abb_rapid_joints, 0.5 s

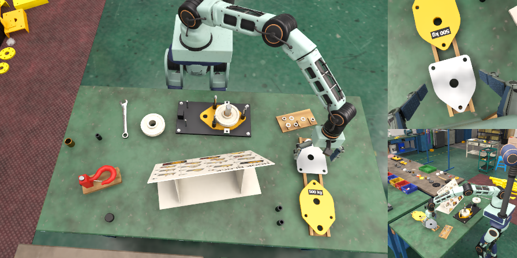R joints -59 70 -20 50 12 54 47, 514 519 40, 20 1 -98, -1 -100 -1, 138. Torso joints 433. Base. Camera 918 64 1096, -44 -5 -90, -6 100 -2
MoveAbsJ [-58.7,70.4,-20.2,50.0,12.2,53.8,47.0], vmax, fine, tool0;
g_MoveTo 138.0;
Set_torso [432.7];
Set_base [0.0,0.0,0.0];

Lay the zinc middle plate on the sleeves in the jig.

MoveAbsJ [-58.8,73.2,-20.1,48.8,12.1,52.2,47.7], vmax, fine, tool0;
Set_base [0.0,-0.1,0.0];
